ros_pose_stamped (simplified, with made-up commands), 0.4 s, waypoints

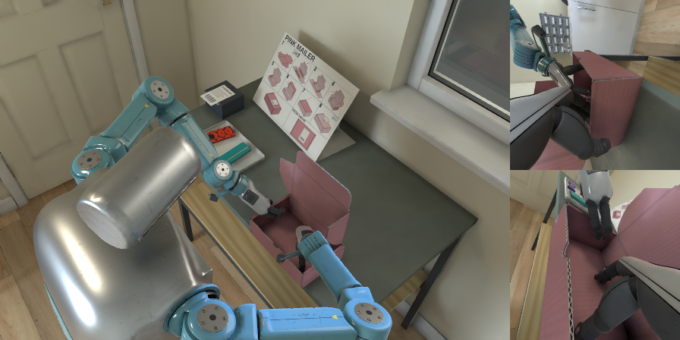R 487 -58 16, 2 1 -100, 62 78 2, 96, tips 15 -10 124, 21 102 125, 4 104 125. L 506 97 61, 71 -2 -71, 2 100 -2, 32, tips 15 -23 124, 21 -70 125, 4 -71 125. Base. Camera -59 -551 1173, 41 54 -74, 80 -61 0
right_pose: {position: {x: 0.4865, y: -0.0581, z: 0.0160}, orientation: {x: 0.331, y: 0.944, z: 0.010, w: 0.006}}
right_gripper: {position: 0.0960}
right_thumb: {thumb_x: 0.0153, thumb_y: -0.0098, thumb_z: 0.1236}
right_index: {index_x: 0.0212, index_y: 0.1023, index_z: 0.1254}
right_middle: {middle_x: 0.0043, middle_y: 0.1044, middle_z: 0.1253}
left_pose: {position: {x: 0.5058, y: 0.0969, z: 0.0608}, orientation: {x: 0.004, y: 0.924, z: -0.011, w: 0.383}}
left_gripper: {position: 0.0322}
left_thumb: {thumb_x: 0.0147, thumb_y: -0.0232, thumb_z: 0.1239}
left_index: {index_x: 0.0209, index_y: -0.0703, index_z: 0.1253}
left_middle: {middle_x: 0.0038, middle_y: -0.0705, middle_z: 0.1252}
base: {forward: 0.0000, left: 0.0000, turn_left: 0.000}

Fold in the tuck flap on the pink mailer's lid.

right_pose: {position: {x: 0.4866, y: -0.0581, z: 0.0150}, orientation: {x: 0.331, y: 0.944, z: 0.009, w: 0.006}}
right_gripper: {position: 0.0956}
right_thumb: {thumb_x: 0.0148, thumb_y: -0.0095, thumb_z: 0.1236}
right_index: {index_x: 0.0211, index_y: 0.1032, index_z: 0.1254}
right_middle: {middle_x: 0.0049, middle_y: 0.1040, middle_z: 0.1254}
left_pose: {position: {x: 0.4955, y: 0.0980, z: 0.0911}, orientation: {x: -0.001, y: 0.926, z: -0.016, w: 0.377}}
left_gripper: {position: 0.0489}
left_thumb: {thumb_x: 0.0147, thumb_y: -0.0142, thumb_z: 0.1239}
left_index: {index_x: 0.0209, index_y: -0.0793, index_z: 0.1253}
left_middle: {middle_x: 0.0038, middle_y: -0.0795, middle_z: 0.1252}
base: {forward: 0.0000, left: -0.0001, turn_left: 0.000}
